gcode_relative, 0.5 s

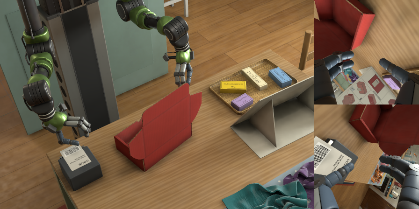R 474 -271 167, 53 53 -66, 40 53 75, 54, tips 0 -36 134, 12 35 135, -12 35 135. L 446 200 143, 48 -31 -82, -44 72 -53, 55, tips 0 36 133, 12 -35 135, -12 -35 135. Base. Camera 1532 -592 1293, -63 38 -68, 57 82 -7

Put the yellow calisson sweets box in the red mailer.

T1 G91 G1 X0.0 Y0.0 Z0.0 A0.0 B0.0 C0.0 S54.7
T2 G91 G1 X0.0 Y0.0 Z0.0 A0.0 B0.0 C0.0 S105.1
T2 M100 (thumb) 0.0 30.8 12.9
T2 M100 (index) 0.0 -30.3 13.1
T2 M100 (middle) 0.0 -29.9 12.4
